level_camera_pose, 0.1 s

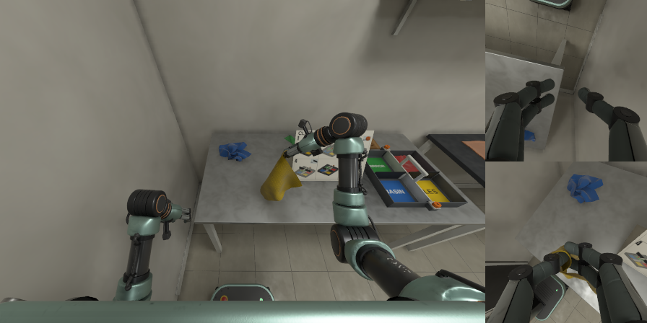R 175 457 443, -48 81 34, 76 19 62, 0, tips 0 -4 143, 12 5 145, -12 5 145. L -249 623 248, 0 98 21, -98 4 -17, 32, tips 0 25 146, 12 -24 147, -12 -24 147. Base. Head 0 49. Camera 1610, 0 75 66, 100 0 0
R544614361452581534576519562000t500500500i500500500m500500500 L438656312500598521402504483032t500500500i500500500m500500500 B500500500 E500500

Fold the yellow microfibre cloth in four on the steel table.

R537610363448579532574523563000t500514492i500488494m500489495
